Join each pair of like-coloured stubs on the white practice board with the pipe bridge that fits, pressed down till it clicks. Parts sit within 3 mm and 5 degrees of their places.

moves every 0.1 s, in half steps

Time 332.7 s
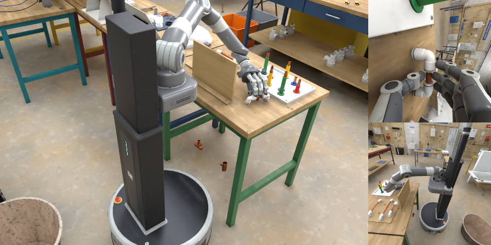C538 R597721599529544415514410458015t500477675i530522677m500516678r470522677e515619630

Rt500495500i500506500m500513500r500506500
Rt500496501i500503501m500510501r500504501
R500502500t500496501m500505500r500501500
Rt500496501
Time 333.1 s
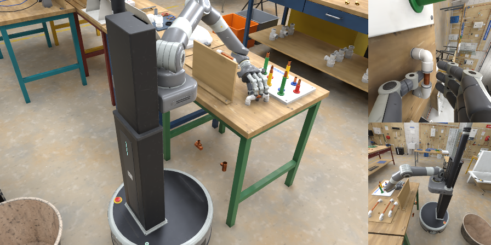C538 R597721598529545415514410458029t500473676i530526678m500526678r470526678e515619630

hold
Rt500497500
R499502504500500502500t500494500i500503500m500503500r500502500
R495500514505500503500t500493500
R493496522513500503500m500502500
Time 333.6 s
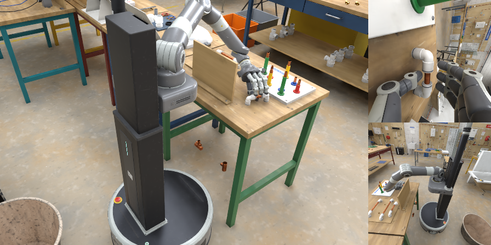C538 R597721600528547416515412456035t500469676i530528678m500528678r470527678e515618629

R491490523522500507500r500501500
R490482519527500510500t500501500
R493476514530500511500t500503500
R496472507532500511500
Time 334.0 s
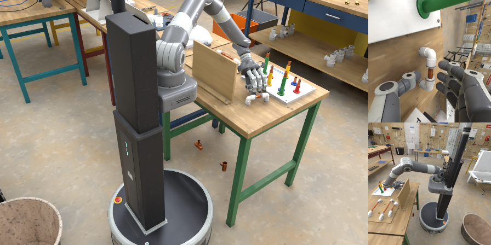C538 R595718604525564427520423440038t500467676i530529678m500528678r470528678e516603624

R496470501532502512500
R499468496528502512500
R502470491521500509500
R500476492516500506500
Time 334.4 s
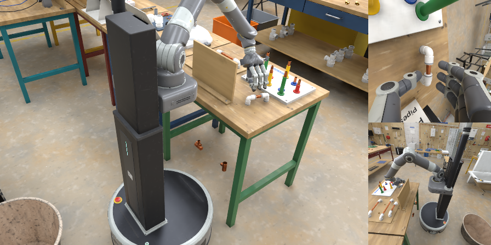C538 R595712604520579442526439425036t500469676i530529678m500528678r470528678e519587613

hold
hold
hold
hold
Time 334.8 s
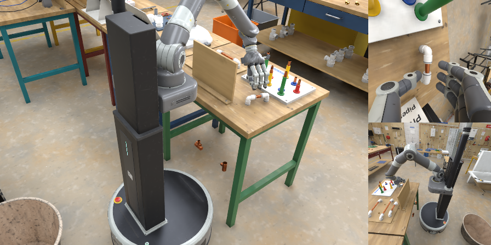C538 R595710604518581445526442423036t500469676i530529678m500528678r470528678e519584611

R504518491498502500500
R508536483
R510540483498502500500
R508534482
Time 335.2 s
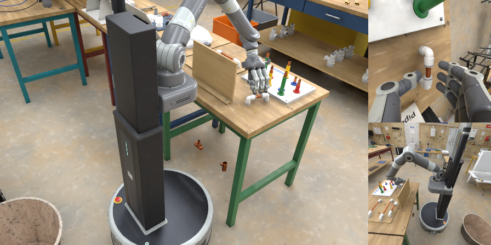C538 R596716601517581443525441424036t500469676i530529678m500528678r470528678e522589613

R504526483
R503520487
hold
hold
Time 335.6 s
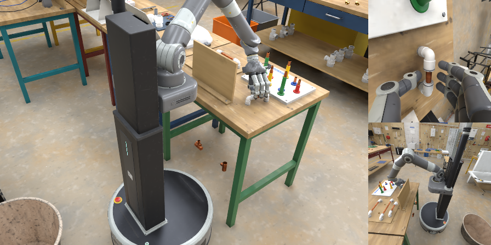C538 R597721598517580443525441423036t500469676i530529678m500528678r470528678e524591613

R500500500
Rt500504500i500495500m500496500r500496500
Rt500505500i500494500m500495500
Rt500505500r500496500
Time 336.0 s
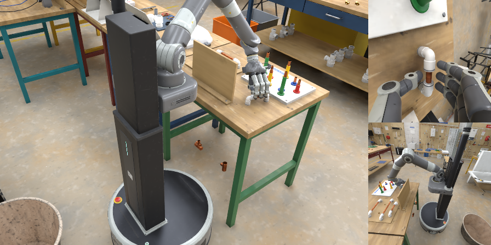C538 R597721598517581443525441423029t500472676i530524678m500525678r470525678e524591613

Rt500505500i500494500m500495500r500496500
Rt500505500i500494500m500495500r500496500
Rt500505500i500494500m500495500r500496500
Rt500505500i500499499m500495500r500496500
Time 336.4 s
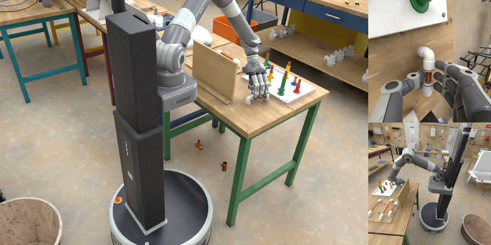C538 R597721598517581443525441423018t500478676i530519679m500519678r470521678e524591613

Rt500505500i500500499m500495500r500496500
Rt500500499m500495500r500501500
Rt500499500m500495500
Rm500495500
Rt500501500m500500499r500499500
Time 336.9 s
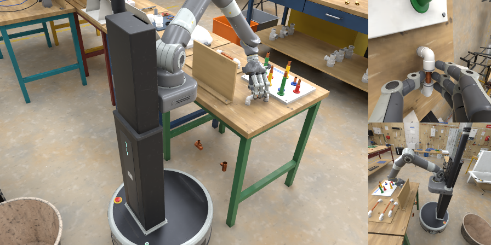C538 R597721598517581443525441423013t500478676i530520678m500514678r470521678e524591613

Rt500508497i500497499m500498498r500496499
Rt500514495i500494498m500495497r500493498
R500498500t500517493i500491497m500491497r500491497
R500488500e504490491
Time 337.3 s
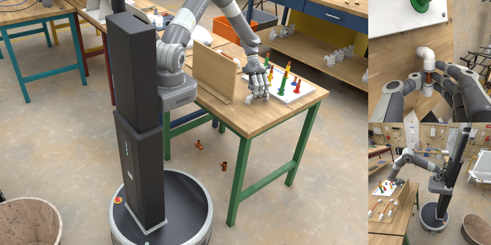C538 R597721598517581443525441423009t500481675i530520678m500514677r470520678e524591613

R500478500i500491497r500491497e501482487
R502470500e495480489
R502462500
R500448502
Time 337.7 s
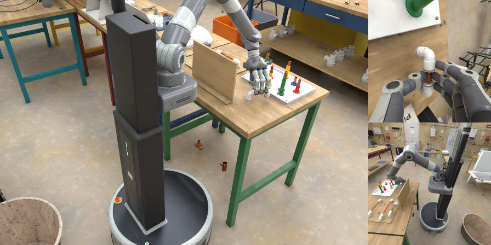C538 R597713598517581444525441423009t500481675i530519678m500514678r470520678e523587610

R502438501
R503442503
R505454505
R505474503
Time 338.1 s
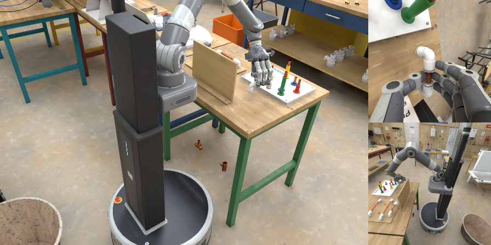C538 R598702599517581444525441423009t500481675i530519678m500514678r470520678e520580607

hold
hold
hold
R510484508
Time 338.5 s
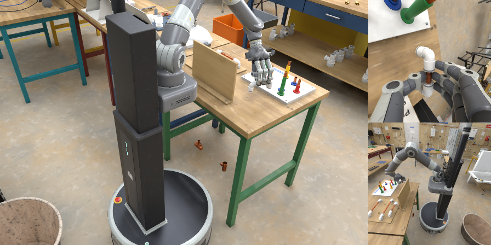C538 R598701599517581443525441423009t500481675i530519678m500514678r470520678e520580606

R522466515500498500500
R533452523500494500500
R540442529498492499500
R548438535498488499500
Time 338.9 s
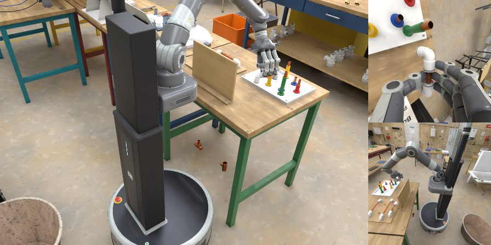C538 R606690605521580444529440425009t500481675i530519678m500514678r470520678e520579605

R555442540498486499500
R562448542495484497500
R567458545495484497500
R572474548497484497500
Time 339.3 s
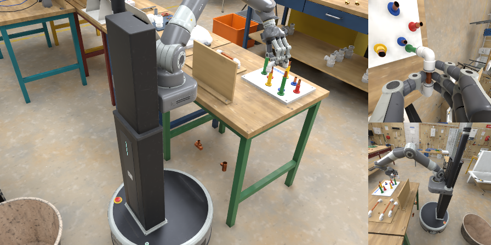C538 R621679615528578445537438431009t500481675i530519678m500514678r470520678e524582606

R575488551497484497500
R575498551497484497500
R573504552497484497500
R565508543497486497500
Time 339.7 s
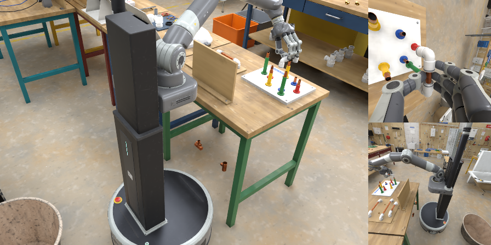C538 R637679626536576446543435437009t500481675i530519678m500514678r470520678e533595610

R553512536
R538512527501496498500
R527510518
R515504509
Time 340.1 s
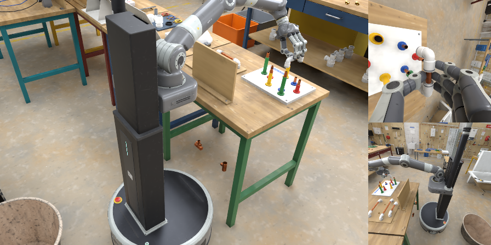C538 R645681631538576447544435438009t500481675i530519678m500514678r470520678e540608612

R505502503500498500500
hold
hold
R500520498
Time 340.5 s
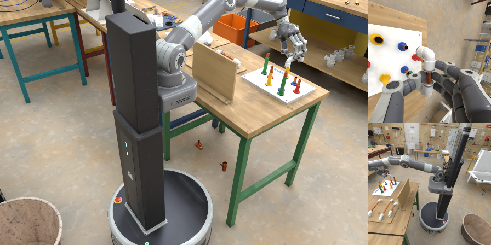C538 R646681632538576447545435439009t500481675i530519678m500514678r470520678e541608612

R500542498500498498500
R500566498
R498578500500500498500
R500574500
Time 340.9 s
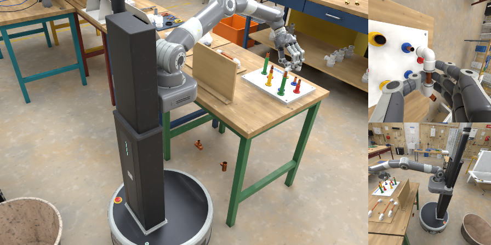C538 R645697631539575447544434439009t500481675i530519678m500514678r470520678e541614613

R500562500
R500544498
R500530500
R500520500t500514495i500490497r500490497
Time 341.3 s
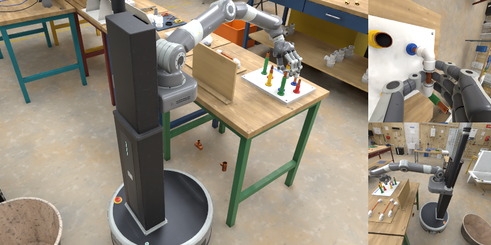C538 R645706631539575447544434439009t500481675i530519678m500514678r470520678e542620614

R500514500
R500508500
hold
hold
hold
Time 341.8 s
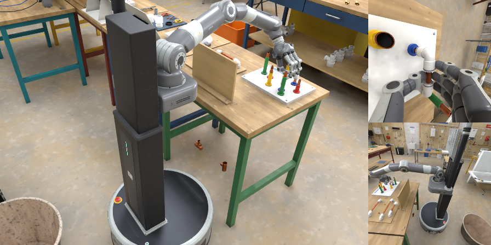C538 R645707631539575447544434439009t500481675i530519678m500513678r470519678e543621615

R500506500t500521491i500487495m500488496r500487495
R500514500t500524489i500485494m500487495r500485494
R500518500t500525488m500486494
R500518500i500484494r500484494
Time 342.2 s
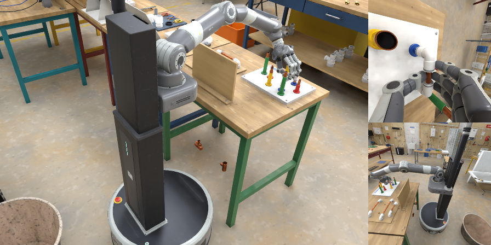C538 R645711631539575447544434439008t500481675i530519678m500513678r470519678e543623615

R500516500
R500514500
R500516500
R500520500
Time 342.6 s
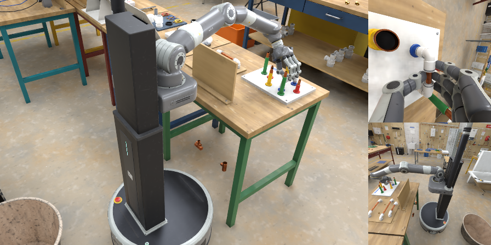C538 R646712631540575447544434439008t500482674i530519678m500514678r470520678e543624615

R500524500
R500526502
Rt500525488i500485494m500485494r500485494
R500522500
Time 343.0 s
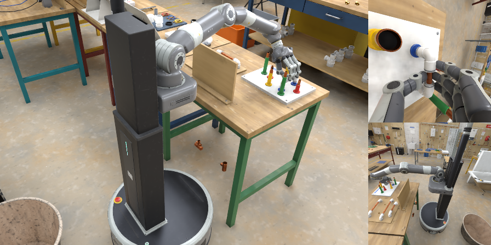C538 R645713631540574446543433440008t500483674i530521678m500515678r470521678e543626615

R500516500
R502506500
R502500500
R502494500
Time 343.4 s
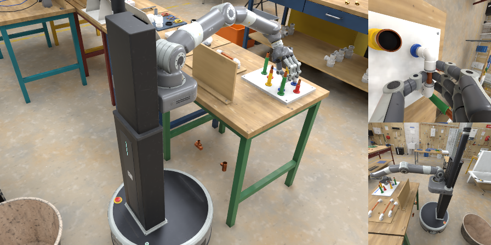C538 R645712631539575447544434439008t500483674i530520678m500515678r470521677e543625615

R502490500
R500488500
hold
hold
R500496500t500520491i500489496m500489496r500489497
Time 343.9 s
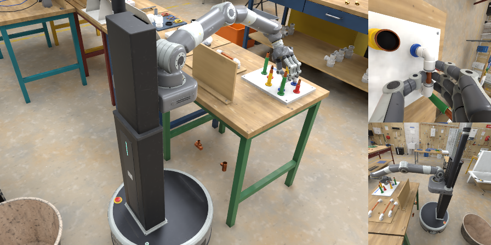C538 R645712631539575447544434439008t500482675i530519678m500514678r470520677e543624615

R500500500t500507497i500497499m500497499r500497499
Rt500499500i500501500m500501500r500501500
Rt500498500i500502500m500502500r500502500
R499496502t500497500i500503500m500503500r500503500
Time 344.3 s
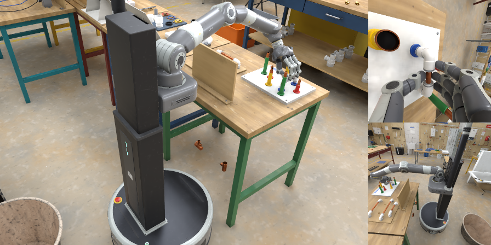C538 R645712631539575447544434439012t500479675i530521678m500515678r470521678e543624615

R496492507t500497500i500505500m500504500r500504500
R490484511i500503500m500504500r500502500
R486478512t500498500m500504500
R486466516t500498500m500506500e493476498
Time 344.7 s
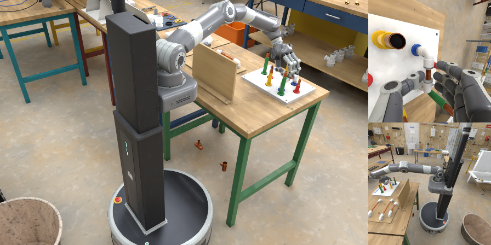C538 R644708634539575447544434439019t500476675i530524678m500519678r470524678e542622616

R482452519e489470499
R475434523500496500500t500498500
R466422527500490502500
R452430537500482502500
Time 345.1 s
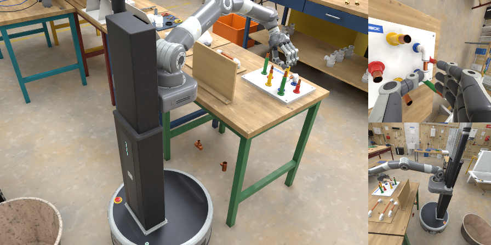C538 R638694639541576449547435441026t500474675i530524678m500524678r470524678e536611616

R439454544499474502500
R436474547499468502500
R437484545499466502500
R440492540500466502500
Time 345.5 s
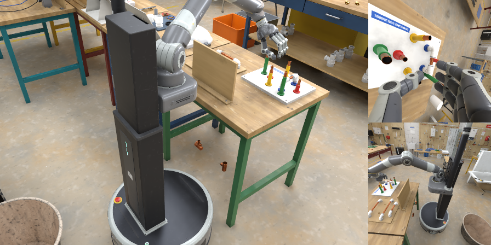C538 R625687649551576460560435454027t500474675i530524678m500524678r470524678e523595616

R442496540500466502500
R441498542500464502500
R441500542500464502500
R442500540501466504500
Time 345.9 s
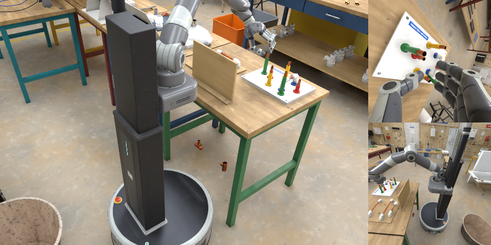C538 R612687659559577475572436472027t500474675i530524678m500524678r470524678e512584614

R444502539499466504500
R444504539500466502500
R442506540500464502500
R442506540500464502500
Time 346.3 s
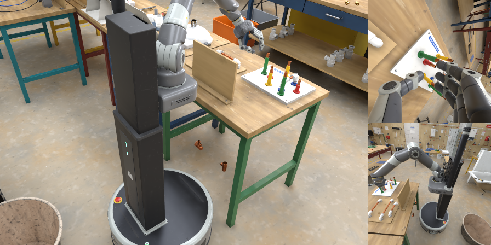C538 R599688668562578492578437493027t500474675i530524678m500524678r470524678e505578611

R444506541501466504500
R446508541501466504500
R444512541500464502500
R444514541500464502500
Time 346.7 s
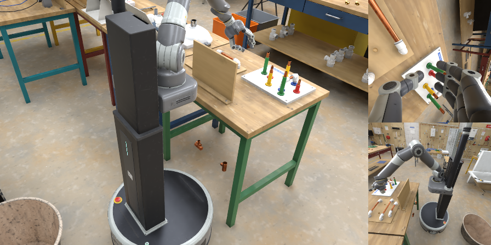C538 R587690678561579509578439514027t500474675i530524678m500524678r470524678e500574608

R446516541501464504500
R449518542501464504500e502494493
R451522541500466502500e504498499
R448530546500466502500e500508508
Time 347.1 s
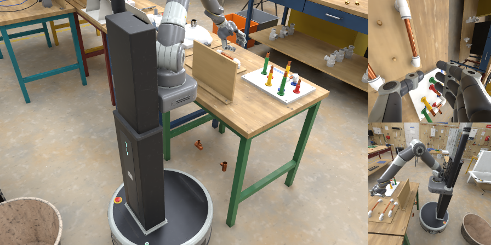C538 R575694688555580525572440535027t500474675i530524678m500524678r470524678e500573608

R447540551501468504500
R455544549500476502500
R467544539500484502500
R478538528
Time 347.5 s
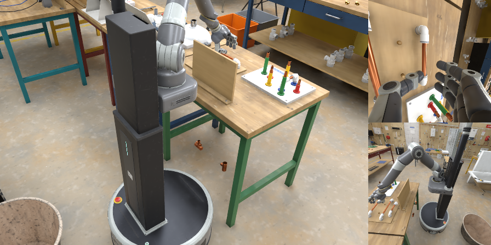C538 R565703699548581534565441548027t500474675i530524678m500524678r470524678e499578613

R490526517502498500500
R496512509
hold
hold
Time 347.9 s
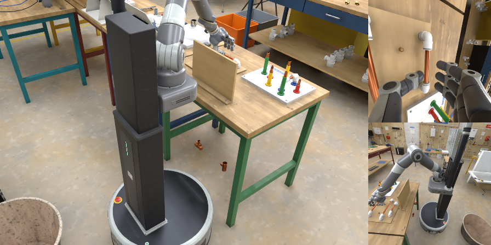C538 R563707702548581535564441548027t500474675i530524678m500524678r470524678e497581616

hold
R503514503
R508528506499500502500
R513536509499502502500
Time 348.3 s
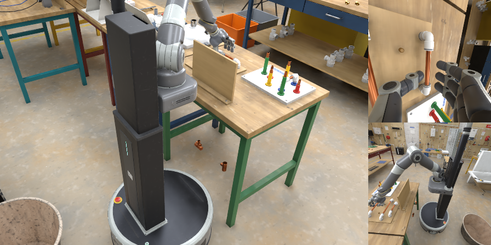C538 R564710702547581535565441549027t500474675i530524678m500524678r470524678e498583617

R515534511
R511526510
R510520506
R509516504
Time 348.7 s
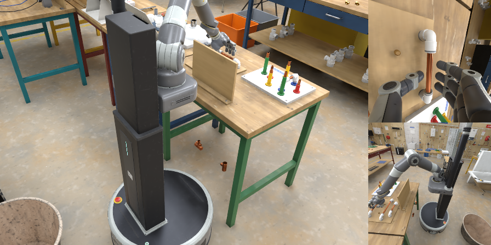C538 R567717704547581534565442548027t500474675i530524678m500524678r470524678e500589621

R508512506
hold
R502502500
Rt500503500i500496500m500496500r500496500
